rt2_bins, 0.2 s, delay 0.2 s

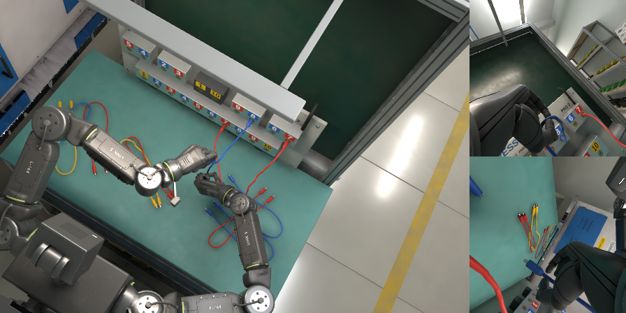R 552 -122 155, 72 57 -40, -66 73 -15, 4, tips 15 26 91, 15 49 92, 5 37 62, -9 34 56, -18 33 50. L 517 -147 393, 63 -37 -68, -61 30 -73, 0, tips 15 -30 90, 16 -44 92, 5 -38 52, -8 -36 47, -18 -35 43. Base. Camera 18 -312 1710, 38 8 -92, 49 -86 13

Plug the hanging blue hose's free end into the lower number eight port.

0 128 128 128 128 128 128 255 128 130 128 128 126 128 128 128 128 128 128 128 128 128 128 128 128 128 128 128 128 255 128 128 128 128 128 128 128 128 128 128 128 128 128 128 128 128 128 128
